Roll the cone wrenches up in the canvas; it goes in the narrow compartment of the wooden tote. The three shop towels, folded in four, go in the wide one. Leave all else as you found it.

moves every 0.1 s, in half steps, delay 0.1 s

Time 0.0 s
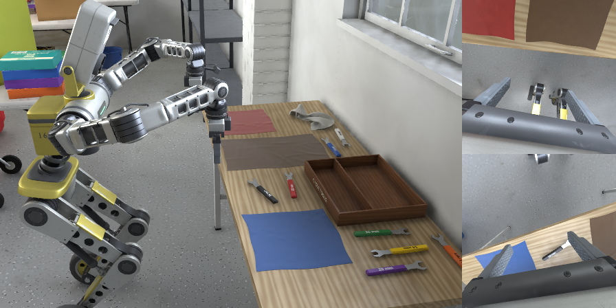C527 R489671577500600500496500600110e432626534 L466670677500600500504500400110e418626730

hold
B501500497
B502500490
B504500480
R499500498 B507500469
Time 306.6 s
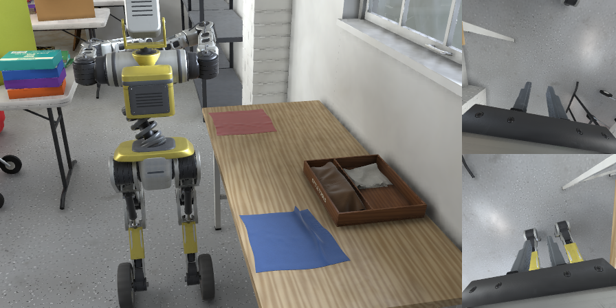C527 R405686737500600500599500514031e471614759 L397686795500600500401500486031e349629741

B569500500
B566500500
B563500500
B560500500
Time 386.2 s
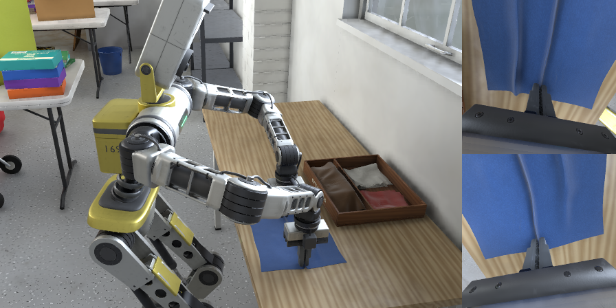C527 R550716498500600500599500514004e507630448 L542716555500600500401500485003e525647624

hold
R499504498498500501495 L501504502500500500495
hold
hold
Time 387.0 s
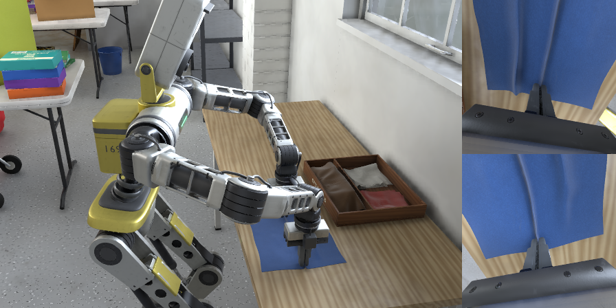C527 R550716498500600500599500514002e507630448 L542716555500600499401500486003e525647624

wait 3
R499488498 L502488499
R501472497501502502500 L504472499503502501500
R501460497 L506460498e506474500
R501460497500502500500 L506460498500502500500e506472500
R501462497 L506462498500502500500
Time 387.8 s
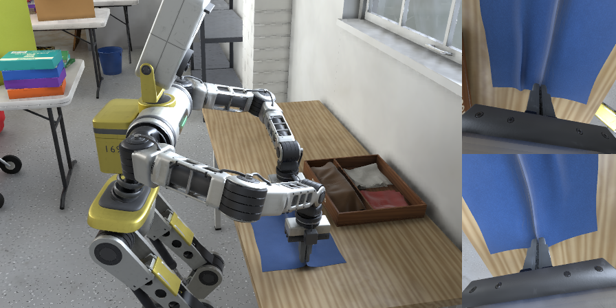C527 R551710497500600500599500513002e506627447 L543710555500600500401500487003e527643624

R501462496500504500500 L508462498500504500500
R502460493499506498500 L509460495499506498500
R503458491499506498500 L514458491499506498500
R503458489499508498500 L519458488501508497500
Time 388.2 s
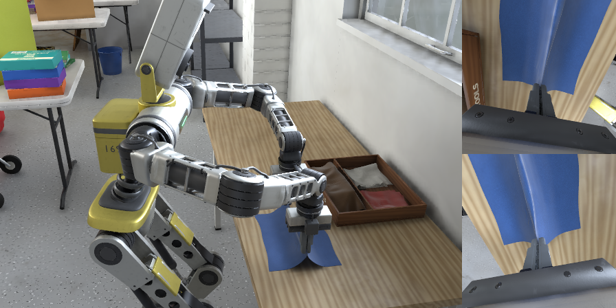C527 R551701496501600500599499510002e505623445 L545701554501600500401501490003e528639623

R502458487501510496500 L525458486501510496500
R504456484500512494500 L526456484500512494500
R503456482500514494500 L528454483500514494500
R503458482501514496500 L530458482500514494500
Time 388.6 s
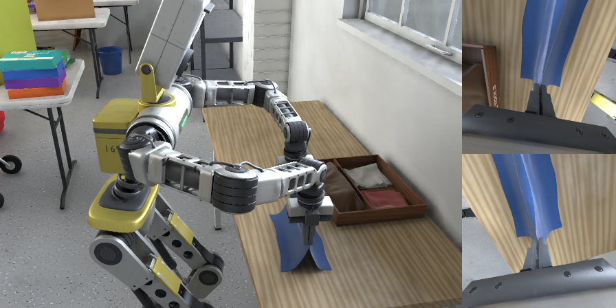C527 R552692493504600500600496503002e501619441 L550692551504600500400504498003e529634620

R503460482500514494500 L532460482500514492500
R502464480498516492500 L534464481500516492500
R502470480498518492500 L537470476498518492500
R502480480498520492500e484484488 L540480473497520490500
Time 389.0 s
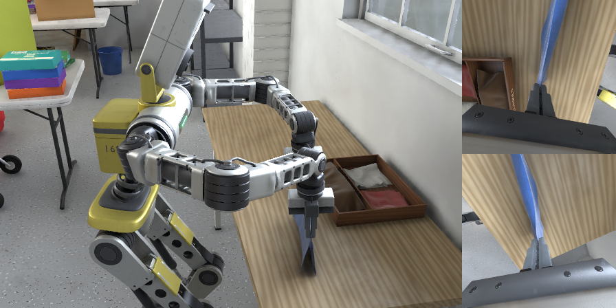C527 R552683489509600498599491491002e497615438 L557684547509600499401509509003e530630615

R502488480497522490500e484486488 L544486472498522488500
R502492479496522489500e483492486 L546490471498522488500
R500494479498522488500e483494486 L547494469496522489500
R500494481498524488500 L545496469496522489500
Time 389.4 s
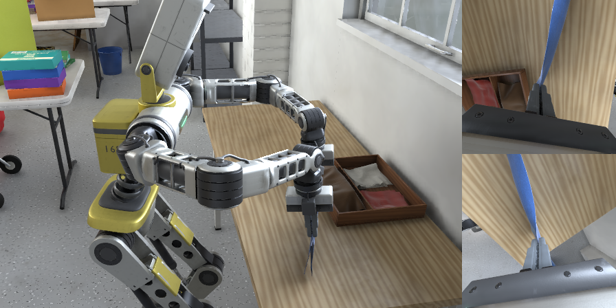C527 R552681485516599495596483476002e494613436 L567681540516599495404517524003e531629609

R501496483496524489500 L545496469496524487500
R500498485495522489500 L542498468494524487500
R500500487495522489500 L541500469494522487500
R500500487495522489500 L539502469494522487500
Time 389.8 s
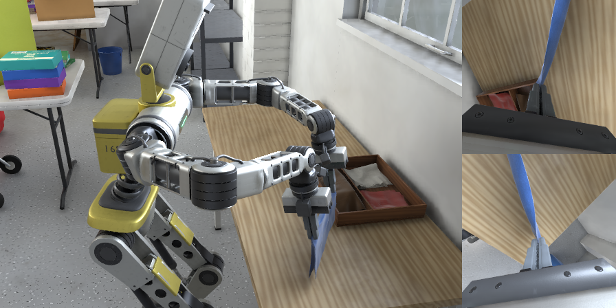C527 R552680481523597489588474461002e492612435 L576680534523597489412526539003e532630604

R500502487494522487500 L539502469494522487500
R498502488494522487500 L539502469494522487500e501500477
R499502490495520489500 L535500470494520487500
R498502494496512493500 L521500481
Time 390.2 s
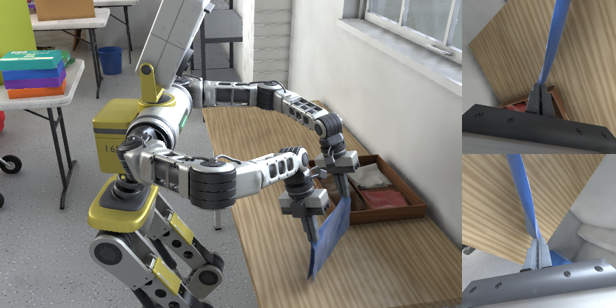C527 R552680479529594481578465448002e492612435 L584680527529594480422535552003e532630600

R499500498
hold
hold
hold
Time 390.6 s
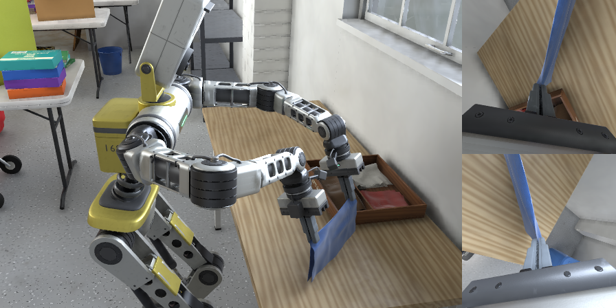C527 R552680478531593478576463446002e493612435 L586680525531593478424537553003e532630599

hold
hold
hold
hold
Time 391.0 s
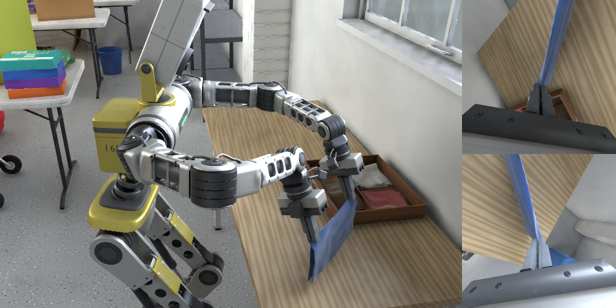C527 R552680478530593478576463446002e493612435 L586681525530593478424537553003e532630599

hold
hold
hold
hold
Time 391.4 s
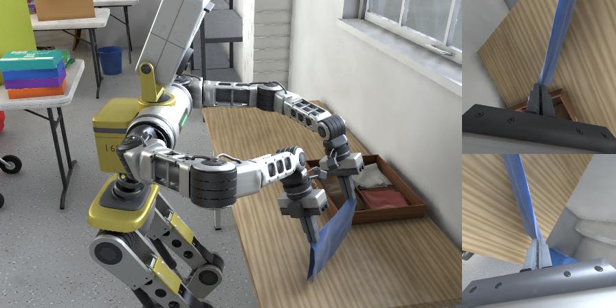C527 R552680478530593478576463446002e493612435 L586681525530593478424537553003e532630599

hold
hold
hold
hold
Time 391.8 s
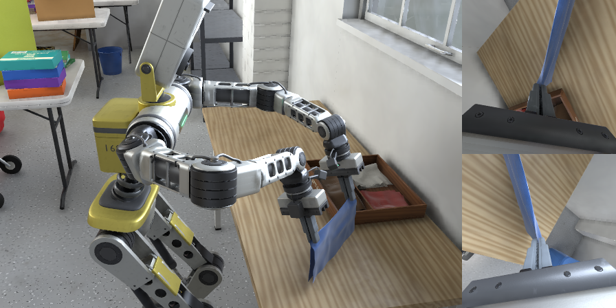C527 R552680478530593478576463446002e493612435 L586681525530593478424537553003e532630599

hold
hold
hold
hold
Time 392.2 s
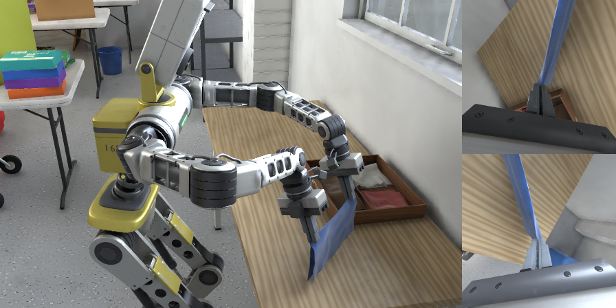C527 R552680478530593478576463446002e493612435 L586681525530593478424537553003e532630599

hold
hold
hold
hold
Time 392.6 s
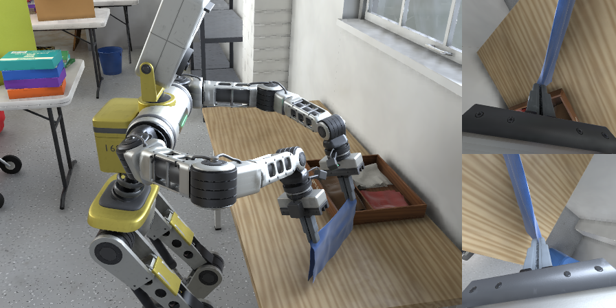C527 R552680478530593478576463446002e493612435 L586681525530593478424537553003e532630599

R498518501496500495500 L498516501496502495500
R497534503493500492500 L497532503493502490500
R490538507493500490500 L492538507493500490500
R485532511495500491500 L486532510495500491500
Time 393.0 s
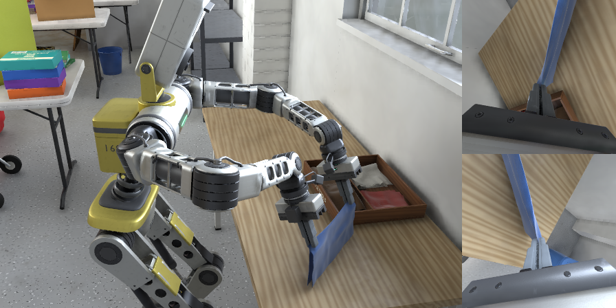C527 R551686479535590475574457448002e494614435 L585686526535590475426543552003e531634603

R479530515496500493500 L479530515496500495500
R478528515496500495500 L478528517496500495500
R476528516497500497500 L476528518
R476528516497500497500 L476528518497500497500
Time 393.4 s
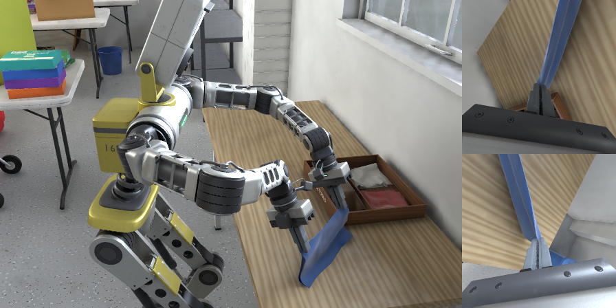C527 R547692482539588473572453449002e496617437 L580692529539588473428547551003e530638610

R476528518 L476528518497500497500
R476528518499500496500 L476530518
R476528516 L476528516499500498500
R476528516e515510516 L476530516e494508523
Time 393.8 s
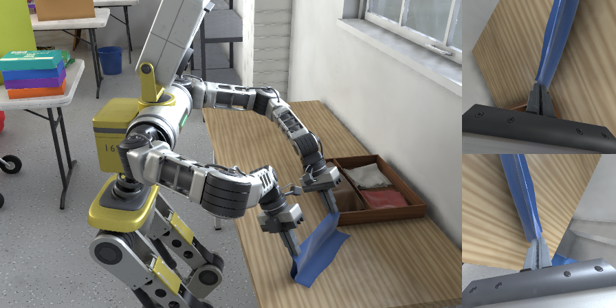C527 R542698486541587472571450450002e499621439 L575698533540587471429549550003e529641616

R476530516 L476530518
R476528518 L478528517
R476528516498502501500 L476528516
R474530516 L476530518
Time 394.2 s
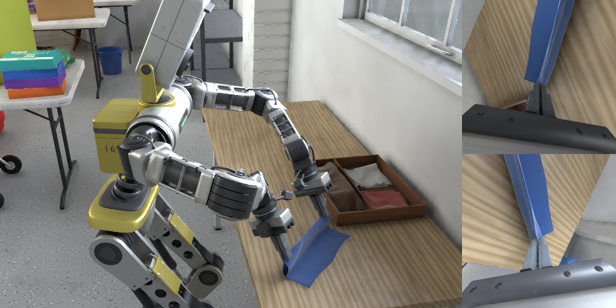C527 R536704489541587471571450450002e502624442 L570704537540587471429550550003e528643620

R474530518500500500500 L476530518
R474528518 L476528518
R474524518 L472524519
R472520519 L471520521
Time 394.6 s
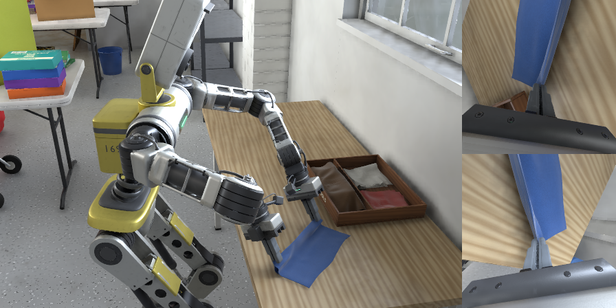C527 R531710493540587471571450450002e505629445 L565710540540587471429550550003e525647625

R471518521 L469518522
R470514520 L471516521
R481508512 L483508514
hold
